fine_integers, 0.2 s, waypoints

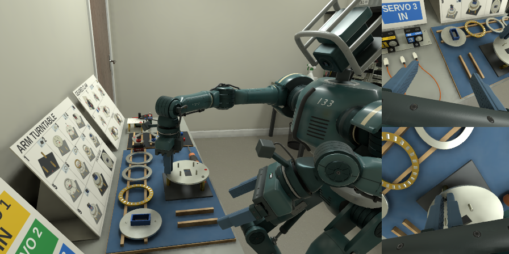R 588 -3 79, 0 0 -100, -42 -91 0, 8. L 490 310 170, 66 -39 -64, -51 -86 -1, 91. Base. Camera 650 693 495, -17 -92 -36, -98 17 3
58769,-270,7883,-30683,6674,-1,784,48962,30952,17004,25719,-7087,11997,9104,0,0,0

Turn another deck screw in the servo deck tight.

58768,-269,7883,-28158,13899,-6,0,48981,30922,16984,25719,-7088,11994,9104,10,11,0
